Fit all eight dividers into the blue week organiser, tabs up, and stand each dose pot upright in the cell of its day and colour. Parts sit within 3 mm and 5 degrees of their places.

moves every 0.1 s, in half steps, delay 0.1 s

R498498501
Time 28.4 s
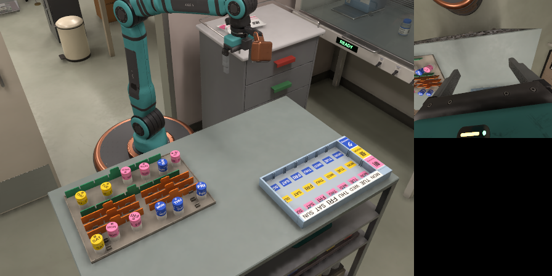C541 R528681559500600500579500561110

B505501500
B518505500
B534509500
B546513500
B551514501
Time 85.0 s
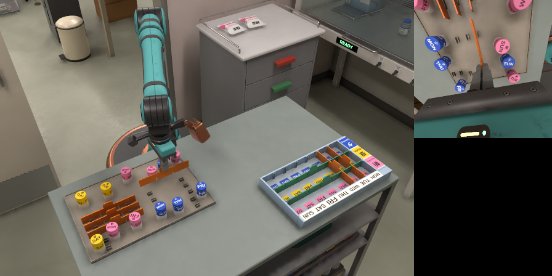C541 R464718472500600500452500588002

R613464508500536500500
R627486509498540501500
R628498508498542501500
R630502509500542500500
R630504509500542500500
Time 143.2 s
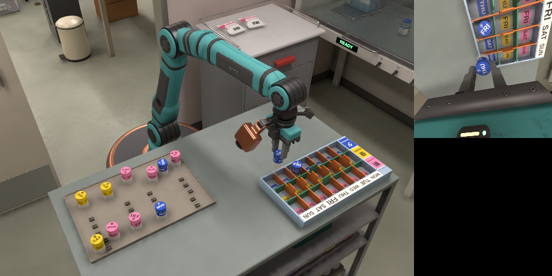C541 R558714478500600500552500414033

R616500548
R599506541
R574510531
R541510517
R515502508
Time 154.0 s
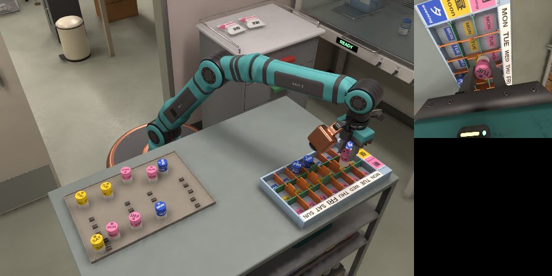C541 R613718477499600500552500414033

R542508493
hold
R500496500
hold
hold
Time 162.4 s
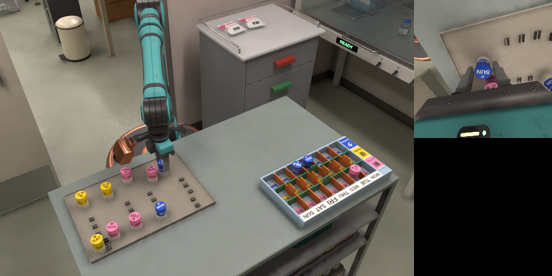C541 R459736488500600500552500414033

hold
R500498503500500500494
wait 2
R504468502
R511440501
R537414494
R566414488
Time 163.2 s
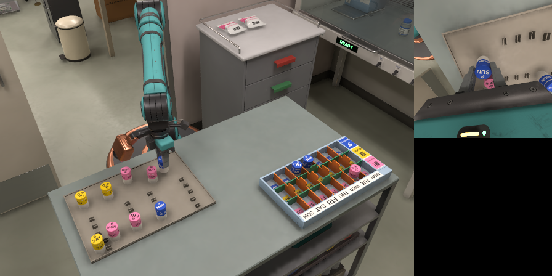C541 R460730488500600500552500414033

R598432481
R616454478
R625476476
R628488476
R629496475
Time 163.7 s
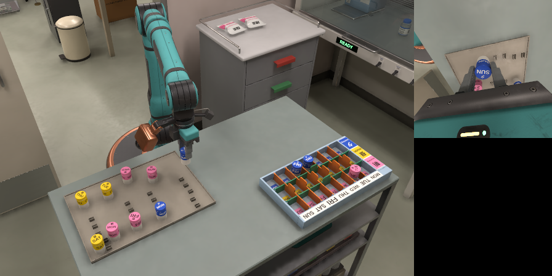C541 R482718483499600500552501414033

R629498475
R629498475
R628500476
R628498476
R628498476
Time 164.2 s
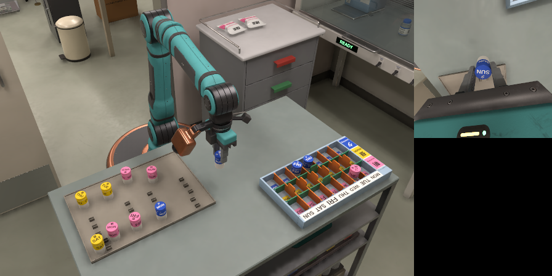C541 R510718477499600500552501414033

R628498473
R628500473
R628500473
R623502477
R603506482499500498500
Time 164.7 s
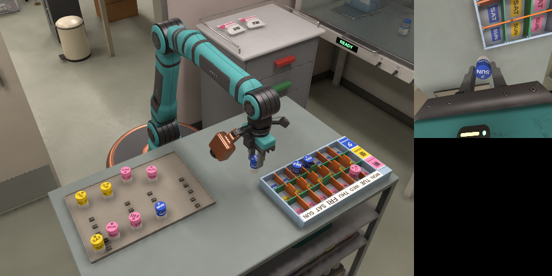C541 R539718471499600500552501414033

R579510487
R544508493
hold
hold
hold
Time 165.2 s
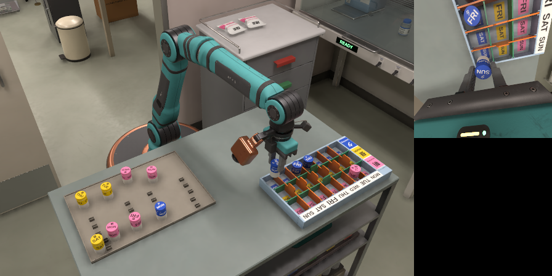C541 R552720469500600500552500414033

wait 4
R498498501
hold
hold
R498526501
R498556501
R498576501
R500570503
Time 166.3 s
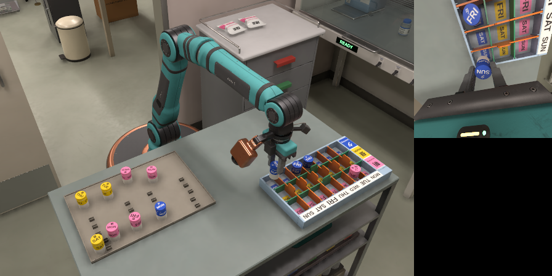C541 R552726469500600500552500414033

R500550503
R500530503
R498514501
hold
R498498501
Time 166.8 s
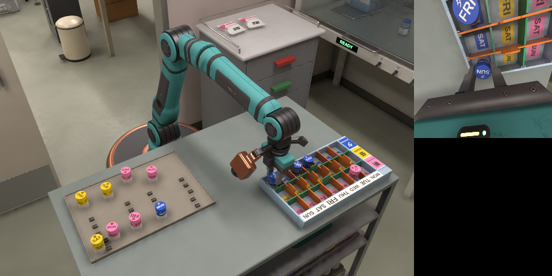C541 R552736469500600500552500414033

hold
hold
R498498501500500500513
hold
hold
hold
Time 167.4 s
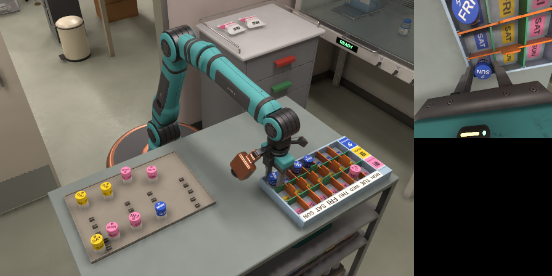C541 R552736469500600500552500414046

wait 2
R497468503
R489444499
R455436488
R417456477
R388478465
R376490464
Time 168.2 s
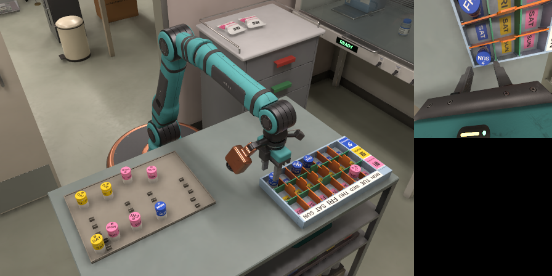C541 R543727466500600500552500414046

R375494463
R375496466
R376498464
R376498464
R376498464
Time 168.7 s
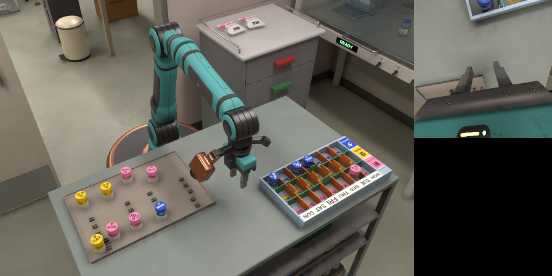C541 R516726458500600500552500414046

R376498464
R376498464
R376496464
R376496464
R376496464
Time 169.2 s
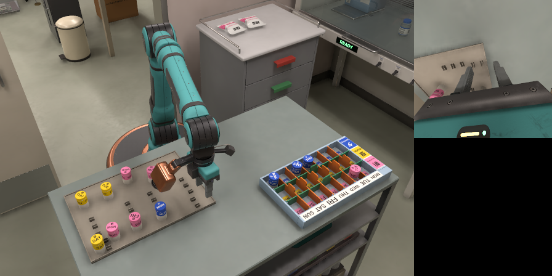C541 R491726450500600500552500414046

R376498464
R382500465
R403508473
R430514481
R461512492
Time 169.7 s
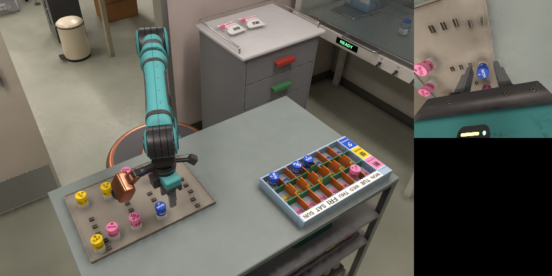C541 R465727442500600500552500414046

hold
hold
hold
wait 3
R503498503
hold
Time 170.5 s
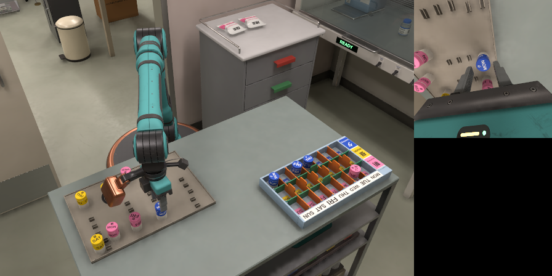C541 R460729440500600500552500414046

hold
hold
R500518503
R503536503
R503542503
R503528503
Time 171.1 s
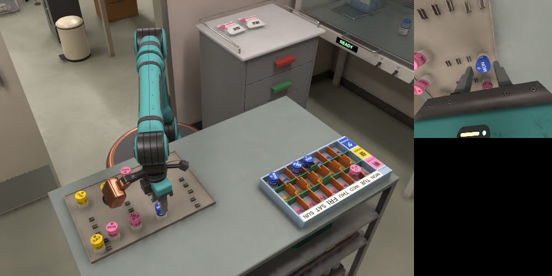C541 R460733440500600500552500414046

R500510503
hold
hold
R500498503500500500482
hold
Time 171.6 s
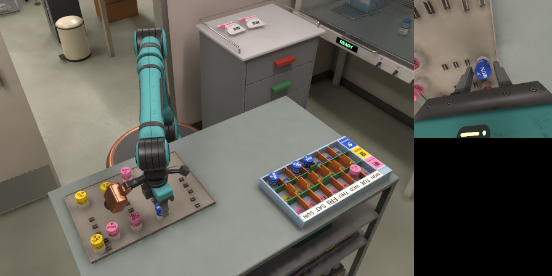C541 R461736440500600500552500414046

hold
hold
R500498503500500500494
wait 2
R504468505
R512436508
R537412518
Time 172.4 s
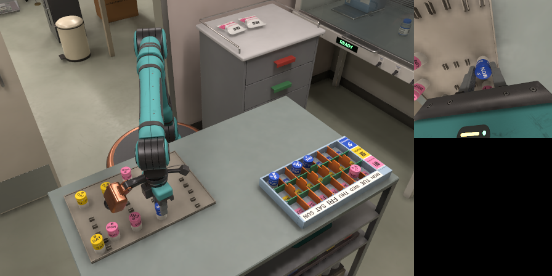C541 R461732440500600500552500414033

R566412530
R596432544
R613454550
R621476554
R624490554
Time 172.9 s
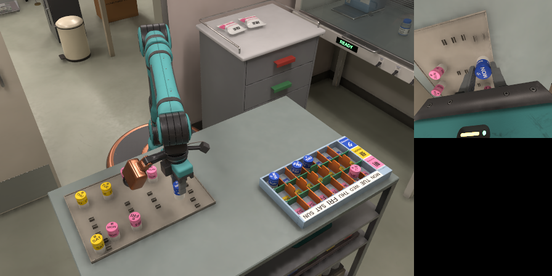C541 R481718449499600500552500414033

R625496556
R624498557
R624496557
R625496556
R625496556
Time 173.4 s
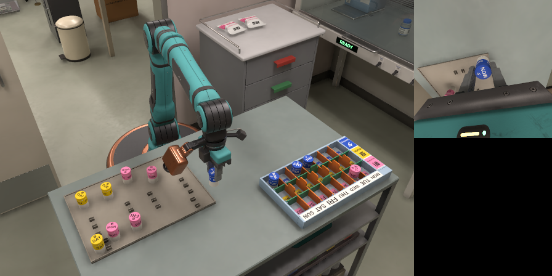C541 R508718461499600500552500414033

R625498556
R622498555
R624498554
R624498554
R624498554
